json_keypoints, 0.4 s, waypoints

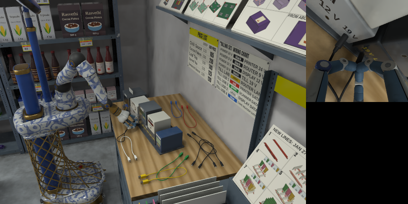R 454 -349 884, 67 -19 -72, 11 -93 35, 1, tips 0 -8 133, 5 3 131, -6 9 134. Base. Camera 0 -1678 1790, 36 81 -46, 91 -41 -2
{"arm": {"points": [373.7, -326.7, 969.6, 453.1, -339.5, 879.9, 455.4, -358.7, 887.1], "thumb": [0.0, -8.5, 132.9], "index": [4.9, 3.2, 131.3], "middle": [-6.2, 8.7, 134.1]}, "base": [0.0, 0.0, 0.000]}

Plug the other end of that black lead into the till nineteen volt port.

{"arm": {"points": [377.8, -326.6, 969.3, 457.4, -338.0, 879.4, 460.0, -359.9, 887.6], "thumb": [0.0, 5.0, 122.4], "index": [-10.1, -5.8, 117.3], "middle": [10.8, -6.3, 116.1]}, "base": [0.0, 0.4, 0.000]}
